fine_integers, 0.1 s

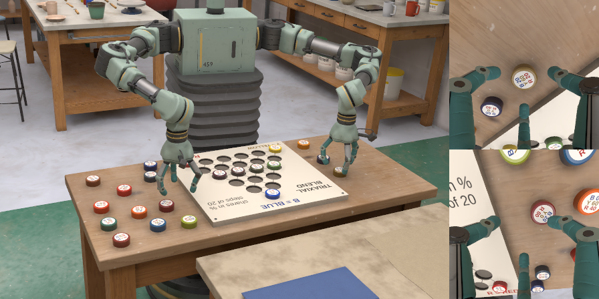R 585 -251 63, -1 0 -100, -52 -86 0, 78, tips 0 -47 146, 41 24 147, -41 23 147. L 507 314 41, 0 0 -100, 99 -17 0, 78, tips 0 47 146, 41 -24 146, -41 -23 146. Base. Camera 2012 -537 853, -87 26 -42, 27 96 4
58504,-25079,6272,30270,-8406,-87,7827,0,-4735,14645,4066,2359,14666,-4078,2347,14659,50716,31400,4075,23977,20294,42,7815,0,4731,14633,4056,-2368,14635,-4074,-2333,14633,0,0,0

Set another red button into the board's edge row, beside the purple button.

60378,-28361,4428,30162,-8664,12,7858,0,-4737,14698,4036,2312,14677,-4045,2319,14673,50716,31412,4075,23973,20290,29,7869,0,4752,14634,4029,-2306,14626,-4048,-2309,14626,0,1,1
